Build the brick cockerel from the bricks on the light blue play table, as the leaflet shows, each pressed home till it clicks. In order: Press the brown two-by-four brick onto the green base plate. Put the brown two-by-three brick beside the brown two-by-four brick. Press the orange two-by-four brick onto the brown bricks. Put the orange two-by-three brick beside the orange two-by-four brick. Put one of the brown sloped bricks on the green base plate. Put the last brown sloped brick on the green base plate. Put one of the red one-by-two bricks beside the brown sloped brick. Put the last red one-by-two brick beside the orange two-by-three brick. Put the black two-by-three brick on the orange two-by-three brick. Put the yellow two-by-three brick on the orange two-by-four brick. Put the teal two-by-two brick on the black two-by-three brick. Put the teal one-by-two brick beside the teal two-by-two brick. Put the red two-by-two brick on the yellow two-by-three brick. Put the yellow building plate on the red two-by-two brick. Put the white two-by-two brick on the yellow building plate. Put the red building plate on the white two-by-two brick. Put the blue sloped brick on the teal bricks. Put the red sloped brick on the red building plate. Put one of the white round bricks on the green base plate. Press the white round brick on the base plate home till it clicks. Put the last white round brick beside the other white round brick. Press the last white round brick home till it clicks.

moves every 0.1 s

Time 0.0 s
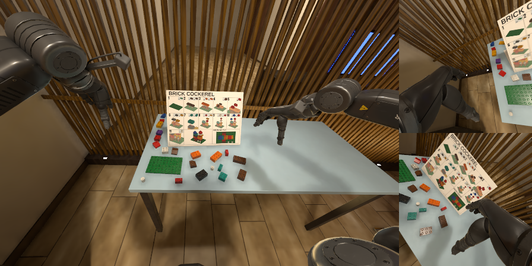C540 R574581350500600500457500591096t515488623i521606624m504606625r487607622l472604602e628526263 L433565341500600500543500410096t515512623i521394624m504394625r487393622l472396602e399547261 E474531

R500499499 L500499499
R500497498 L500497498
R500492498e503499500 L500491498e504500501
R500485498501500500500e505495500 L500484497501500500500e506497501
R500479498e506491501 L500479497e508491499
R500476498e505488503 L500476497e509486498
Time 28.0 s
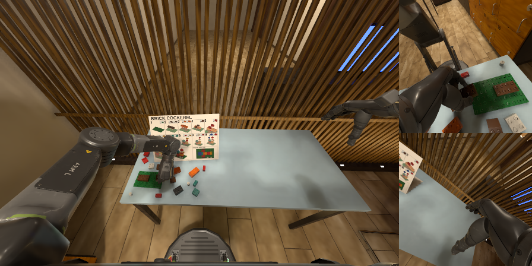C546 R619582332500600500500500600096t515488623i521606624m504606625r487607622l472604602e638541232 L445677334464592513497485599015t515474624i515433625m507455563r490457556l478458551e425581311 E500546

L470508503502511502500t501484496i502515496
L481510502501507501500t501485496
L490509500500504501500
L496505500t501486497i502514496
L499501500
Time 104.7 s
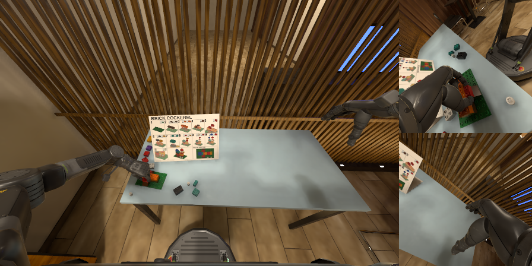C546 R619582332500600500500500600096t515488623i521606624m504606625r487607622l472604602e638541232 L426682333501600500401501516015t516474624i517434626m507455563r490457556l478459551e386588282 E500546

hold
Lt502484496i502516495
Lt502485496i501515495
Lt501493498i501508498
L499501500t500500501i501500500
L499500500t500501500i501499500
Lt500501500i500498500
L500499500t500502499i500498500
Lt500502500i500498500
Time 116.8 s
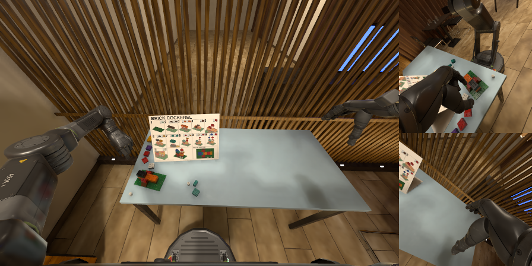C546 R619582331500600500500500600096t515488623i521606624m504606625r487607622l472604602e638541231 L403645349494599488411500545025t515481624i515425626m506457574r490460566l479461560e399576300 E500546

L479473510503459499500e465486475
L479474510503459499500e465485472
L480474510503459500500e465486467
L481475510503459500500e466486464
L481474510503458500500
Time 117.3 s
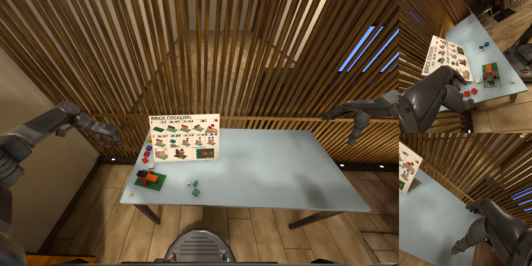C546 R619582332500600500500500600096t515488623i521606624m504606625r487607622l472604602e638541232 L394632355502600492403500475025t515481624i515425626m506457574r490460566l479461560e382569285 E500546

L480475509503458501500
L480474509503458501500
L481475510502459501500
L481475511502458502500
L482477511502458502500e488482477
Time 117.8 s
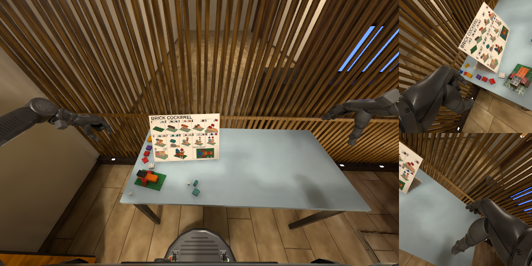C546 R619581332500600500500500600096t515488623i521606624m504606625r487607622l472604602e638541232 L384619361503600498444499417025t515481624i515425626m506457574r490460566l479461560e371562269 E500546

Re500498500 L483478510502460502500e492484483
L484480509501463502500
L487484508501469502500
L490492507500475501500
L493496505500483501500
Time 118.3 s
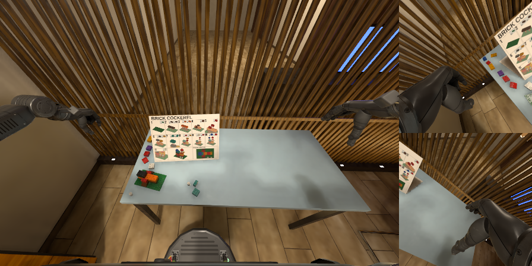C546 R619582332500600500500500600096t515488623i521606624m504606625r487607622l472604602e638541232 L377613365500600500493500400025t515481624i515425626m506457574r490460566l479461560e369557264 E500546

hold
L499499500
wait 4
L501500499
hold
hold
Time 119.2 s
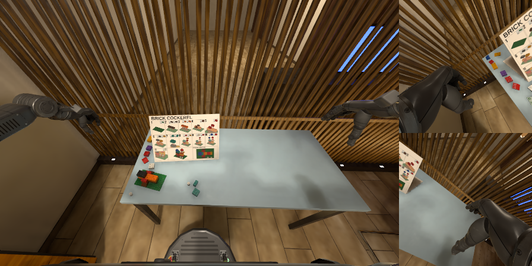C546 R619582332500600500500500600096t515488623i521606624m504606625r487607622l472604602e638541232 L377613365500600500499500400025t515481624i515425626m506457574r490460566l479461560e369557264 E500546

hold
B503502497
B512508490
B525516479
B536523470
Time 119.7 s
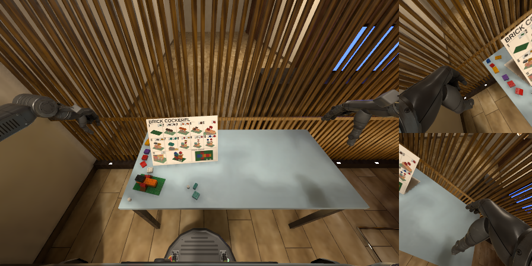C545 R618582333500600501500499600096t515488623i521606624m504606625r487607622l472604602e638542235 L376611366499600501500501400025t515481624i515425626m506457574r490460566l479461560e368557263 E500546

B545528463
B549531460
B548530460
B543527464
B535522470
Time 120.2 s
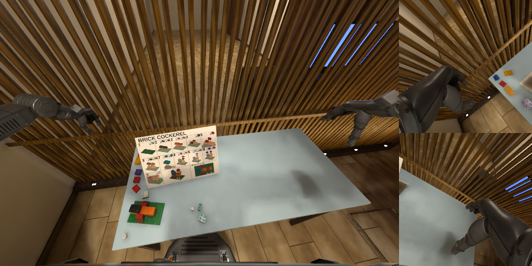C546 R619582331501600499500501600096t515488623i521606624m504606625r487607622l472604602e640541230 L377613365500600500499500400025t515481624i515425626m506457574r490460566l479461560e370557263 E500546

B523515480
B511507490
hold
hold
hold
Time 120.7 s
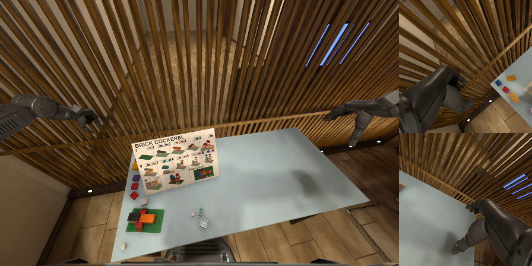C546 R619582331500600500500500600096t515488623i521606624m504606625r487607622l472604602e638540232 L377612365500600500499500400025t515481624i515425626m506457574r490460566l479461560e368557264 E500546

hold
hold
hold
hold
hold
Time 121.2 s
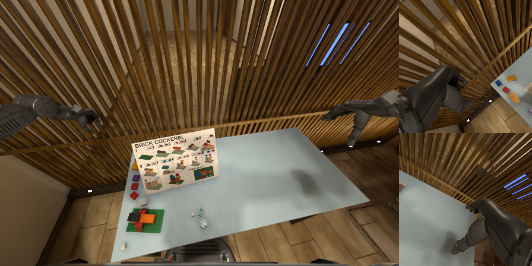C546 R619582332500600500500500600096t515488623i521606624m504606625r487607622l472604602e638541231 L377613365500600500499500400025t515481624i515425626m506457574r490460566l479461560e369557263 E500546

hold
L503502498500505501500
L506508498500511503500
L510517497501517505500
L513526497501522506500
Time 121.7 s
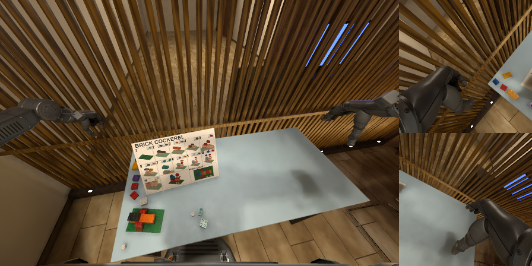C546 R619582332500600500500500600096t515488623i521606624m504606625r487607622l472604602e638541232 L379617364495600501482500402025t515481624i515425626m506457574r490460566l479461560e369558264 E500546

L516536495502528507500
L519543494503533508500
L521549492505536508500
L521551492506537508500
L519553491507537508500
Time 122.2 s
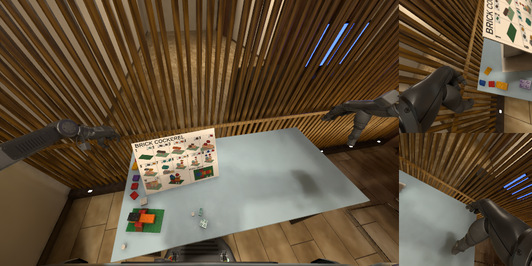C546 R619582332500600500500500600096t515488623i521606624m504606625r487607622l472604602e638541232 L389641362485598514431500428025t515481624i515425626m506457574r490460566l479461560e371566267 E500546

L520554492508538507500
L519555492509538505500e513532512
L518554492510537504500e516534514
L516551493509533503500
L513544494508528502500
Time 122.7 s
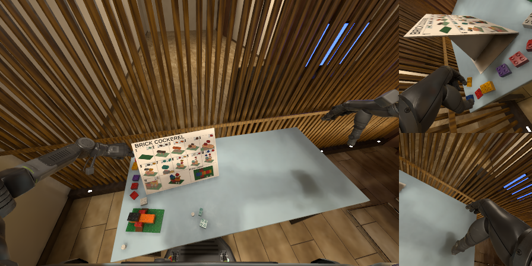C546 R619582332500600500500500600096t515488623i521606624m504606625r487607622l472604602e638541232 L398667359494593535402501481025t515481624i515425626m506457574r490460566l479461560e378582273 E500546

L510535495506521501500
L507527496504515501500
L503514499
L501505499501502500500
hold
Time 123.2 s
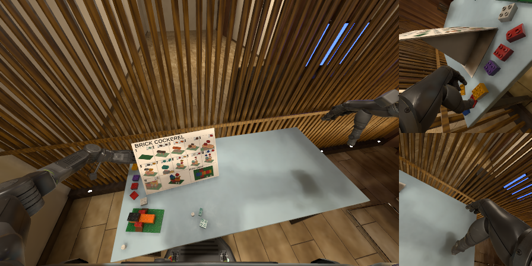C546 R619582332500600500500500600096t515488623i521606624m504606625r487607622l472604602e638541232 L401677357500591541400501498025t515481624i515425626m506457574r490460566l479461560e384592277 E500546

hold
hold
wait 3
L499499500
L498499501
hold
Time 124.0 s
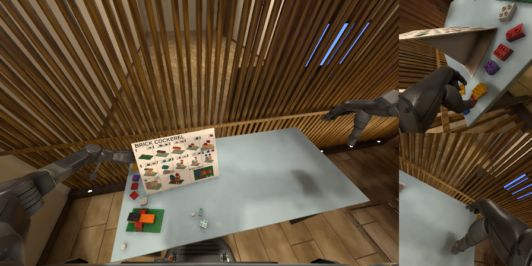C546 R619582332500600500500500600096t515488623i521606624m504606625r487607622l472604602e638541232 L400677358500591541400501498025t515481624i515425626m506457574r490460566l479461560e385592277 E500546

hold
hold
L501510501500501501500
L501520502
L502525501
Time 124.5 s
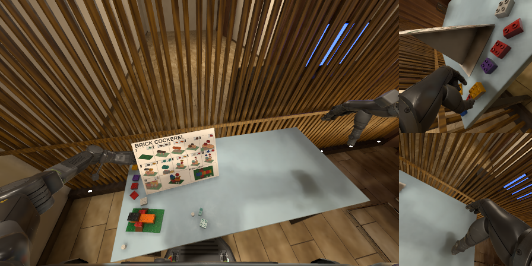C546 R619582332500600500500500600096t515488623i521606624m504606625r487607622l472604602e638541232 L401682359499591541400500499025t515481624i515425626m506457574r490460566l479461560e388594279 E500546

L500522500t500498501i500503500
L500516500t500496501i500506500
L500508500t500496500
Lt500494500i500506500
Lt500494499i500505499
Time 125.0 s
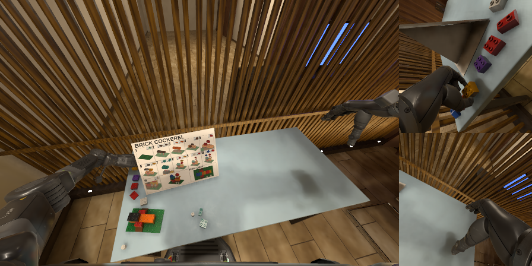C546 R619582332500600500500500600096t515488623i521606624m504606625r487607622l472604602e638541232 L401687358500591541400500499017t515476625i515431626m506457574r490460566l479461560e393599282 E500546

Lt501482495i502517495m500500498r500499498l500499498
Lt503471490i504529489m500500497r500500497l501500497
Lt503470489i505530488m500500497r500500497l501499497
L499495500t503472490i505528489m500500497r500500497l501499497
L499487499t502475492i504525491m500500497r500500497
